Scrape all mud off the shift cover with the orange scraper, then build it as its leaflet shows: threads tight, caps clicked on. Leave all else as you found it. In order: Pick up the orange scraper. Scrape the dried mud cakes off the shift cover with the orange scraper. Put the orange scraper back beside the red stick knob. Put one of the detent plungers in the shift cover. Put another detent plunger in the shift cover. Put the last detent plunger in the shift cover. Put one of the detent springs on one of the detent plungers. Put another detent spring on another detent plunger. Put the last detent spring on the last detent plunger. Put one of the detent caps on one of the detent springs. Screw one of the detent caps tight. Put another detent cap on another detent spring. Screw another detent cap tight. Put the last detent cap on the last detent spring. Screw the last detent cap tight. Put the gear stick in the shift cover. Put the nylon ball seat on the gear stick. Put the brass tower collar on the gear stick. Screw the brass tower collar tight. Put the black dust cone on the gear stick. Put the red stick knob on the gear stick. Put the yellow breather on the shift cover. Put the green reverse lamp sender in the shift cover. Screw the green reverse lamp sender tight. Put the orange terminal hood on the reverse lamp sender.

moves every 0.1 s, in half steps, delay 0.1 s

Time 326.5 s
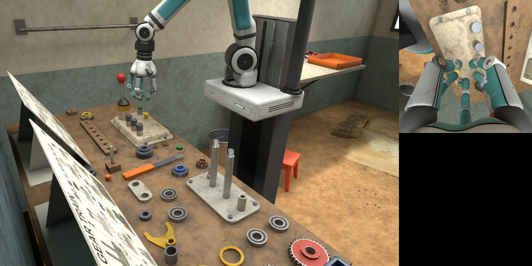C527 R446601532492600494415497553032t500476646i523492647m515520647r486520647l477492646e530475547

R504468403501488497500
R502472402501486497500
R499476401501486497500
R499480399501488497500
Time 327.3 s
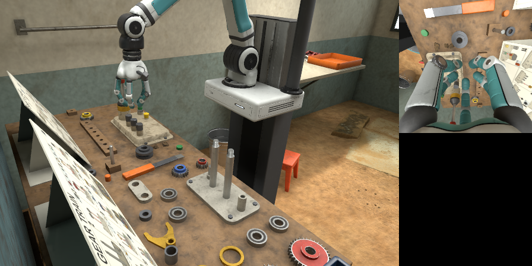C527 R446590483497600499406498534032t500476646i523492647m515520647r486520647l477492646e523478535

R487514403501488497500
R485524403499488498500
R484538410499492498500
R480550418
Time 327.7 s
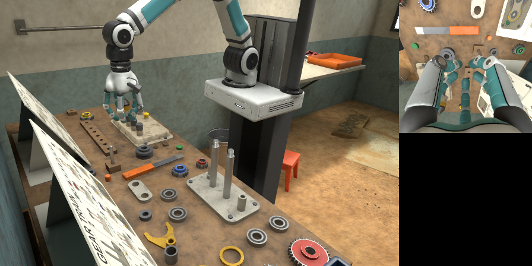C527 R443595461500600500403500526032t500476646i523492647m515520647r486520647l477492646e513485522

R476564430
R474576443
R474584456
R472590469
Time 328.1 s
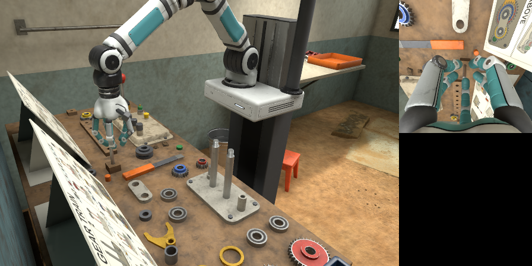C527 R437610446501600501403500525032t500476646i523492647m515520647r486520647l477492646e503496509

R475592483
R477586493
R483562500
R492526503
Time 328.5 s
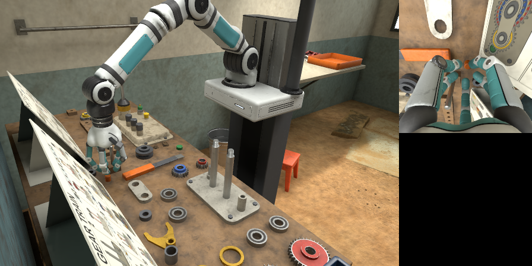C527 R432630442501600500403501525032t500476646i523492647m515520647r486520647l477492646e494509501

hold
hold
R501498502
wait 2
R499496504
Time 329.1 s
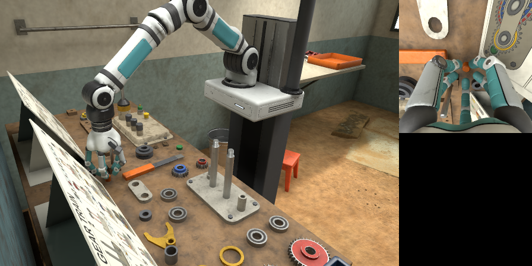C527 R431632442500600500403500525032t500476646i523492647m515520647r486520647l477492646e493512500

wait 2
R501498502
hold
R501500502
R499510503
R497520503
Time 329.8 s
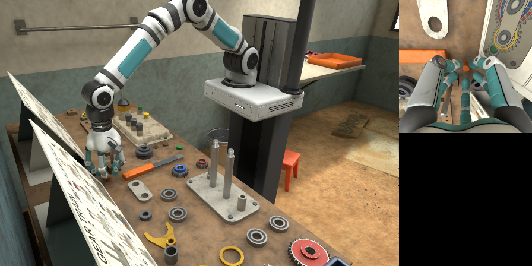C527 R431632442500600500403500525032t500476646i523492647m515520647r486520647l477492646e493512500

R497524503
R499522503t500501500i498501500m498498500r501498500l501500500
R501510502t500505500i495502500m496495500r503495500l504502500
R501502502t500508500i492503500m494493500r505493500l507503500
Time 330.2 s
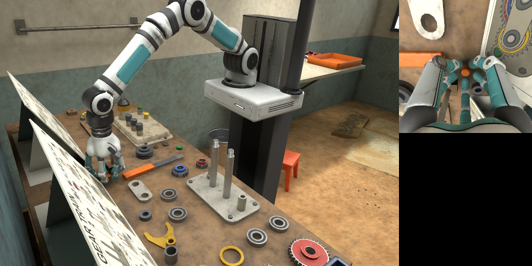C527 R431637442500600500403500525032t500476646i523492647m514520647r486520647l477492646e491515499

Rt500511500i490503500m494491499r506491500l510503500
Rt500505500i495502500m496495499r503495500l510503500
Rt500505500i494502500m496495500r504495500l505501500
Rt500504498i494502497m496495497r504494497l504502498
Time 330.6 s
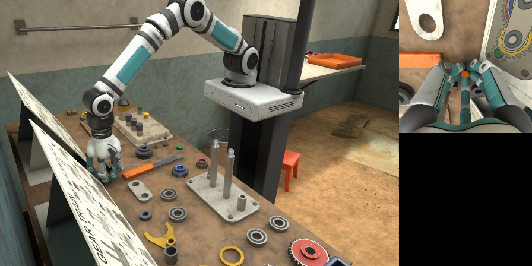C527 R431638442500600500403500525015t500485647i515495647m509513647r491513647l484495647e491515499

Rt500512493i483505489m489485489r511485489l515505490
Rt500520487i474508481m484477480r517477480l525508481
R501494504t500522486i472509479m483476478r518475477l527509479
R505470502t500521486
